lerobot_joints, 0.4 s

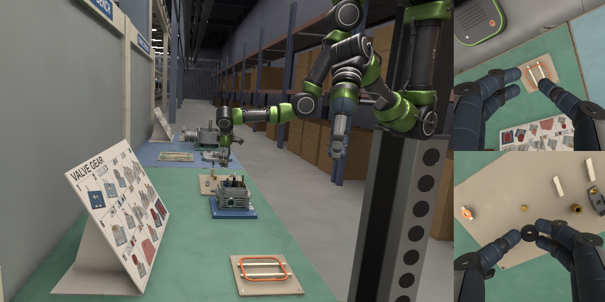R joints 9 13 71 -39 -93 -76, 510 -356 106, 0 0 -100, 37 93 0, 16, tips 0 -19 145, 12 15 147, -12 14 146. L joints 22 -13 136 -23 -90 -149, 359 381 320, 0 0 -100, 50 87 0, 20, tips 0 19 145, 12 -18 146, -12 -18 147. Torso joints 838. Base. Camera 698 1004 437, -14 -97 -19, -99 13 6
{"right_j1.pos": 8.6, "right_j2.pos": 13.3, "right_j3.pos": 70.5, "right_j4.pos": -39.0, "right_j5.pos": -93.5, "right_j6.pos": -75.6, "right_grip.pos": 13, "right_thumb_x.pos": 0.0, "right_thumb_y.pos": -18.6, "right_thumb_z.pos": 145.0, "right_index_x.pos": 11.5, "right_index_y.pos": 15.0, "right_index_z.pos": 146.5, "right_middle_x.pos": -11.5, "right_middle_y.pos": 14.2, "right_middle_z.pos": 146.3, "left_j1.pos": 22.0, "left_j2.pos": -12.8, "left_j3.pos": 136.3, "left_j4.pos": -23.4, "left_j5.pos": -89.7, "left_j6.pos": -149.1, "left_grip.pos": 16, "left_thumb_x.pos": 0.0, "left_thumb_y.pos": 19.1, "left_thumb_z.pos": 145.4, "left_index_x.pos": 11.5, "left_index_y.pos": -17.9, "left_index_z.pos": 146.3, "left_middle_x.pos": -11.5, "left_middle_y.pos": -18.2, "left_middle_z.pos": 146.7, "t1.pos": 838.2, "forward.pos": 0.0, "left.pos": 0.0, "turn_left.pos": 0.0}

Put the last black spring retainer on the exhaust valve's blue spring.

{"right_j1.pos": -7.6, "right_j2.pos": 12.1, "right_j3.pos": 79.4, "right_j4.pos": -38.8, "right_j5.pos": -103.6, "right_j6.pos": -75.7, "right_grip.pos": 10, "right_thumb_x.pos": 0.0, "right_thumb_y.pos": -16.6, "right_thumb_z.pos": 144.5, "right_index_x.pos": 11.5, "right_index_y.pos": 13.2, "right_index_z.pos": 146.0, "right_middle_x.pos": -11.5, "right_middle_y.pos": 13.1, "right_middle_z.pos": 146.3, "left_j1.pos": 22.1, "left_j2.pos": -12.8, "left_j3.pos": 136.3, "left_j4.pos": -23.4, "left_j5.pos": -89.7, "left_j6.pos": -149.1, "left_grip.pos": 16, "left_thumb_x.pos": 0.0, "left_thumb_y.pos": 18.8, "left_thumb_z.pos": 145.6, "left_index_x.pos": 11.5, "left_index_y.pos": -17.5, "left_index_z.pos": 146.4, "left_middle_x.pos": -11.5, "left_middle_y.pos": -18.1, "left_middle_z.pos": 146.7, "t1.pos": 838.2, "forward.pos": 0.1, "left.pos": 0.0, "turn_left.pos": 0.0}
